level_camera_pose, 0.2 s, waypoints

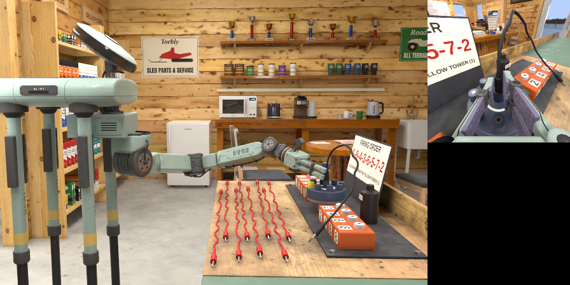R 394 286 1456, 65 27 -71, -74 0 -67, 16. Base. Camera 432, 0 12 99, 100 0 0
R599571614565527429426500433016 B500500500

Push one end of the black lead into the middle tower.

R598571614565527429426500433030
